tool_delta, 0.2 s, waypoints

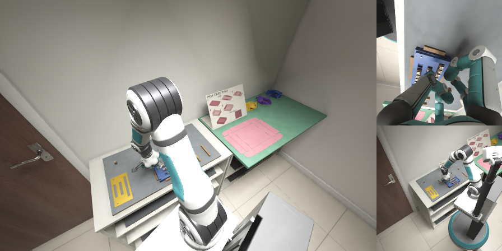R -202 760 463, 9 99 10, 8 -11 99, 33, tips 0 28 100, 25 -8 109, 11 16 147, -16 22 108, -18 -6 146. Base. Camera 854, 0 67 74, 100 0 0

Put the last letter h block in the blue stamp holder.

R668525488505507435501t500500500i500501501m500499500r500500500l500501500 B500499500
